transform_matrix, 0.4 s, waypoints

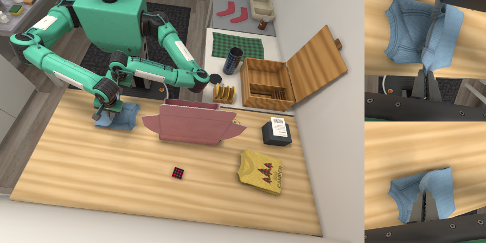R 610 95 144, 0 -23 -97, 0 -97 23, 4. L 474 100 145, 5 -24 -97, 0 -97 24, 5. Base. Camera 984 436 888, -46 1 -89, -11 99 7
right matrix: 1.000 0.002 -0.002 0.610 0.001 -0.973 -0.230 0.095 -0.002 0.230 -0.973 0.144; gripper: 0.004
left matrix: 0.999 0.002 0.046 0.474 0.013 -0.971 -0.240 0.100 0.044 0.240 -0.970 0.145; gripper: 0.005
base: 0.000 0.000 0.000

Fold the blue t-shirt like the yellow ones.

right matrix: 1.000 0.002 0.000 0.610 0.002 -0.973 -0.232 0.131 0.000 0.232 -0.973 0.109; gripper: 0.000
left matrix: 0.999 0.002 0.046 0.473 0.013 -0.970 -0.242 0.135 0.044 0.242 -0.969 0.110; gripper: 0.004
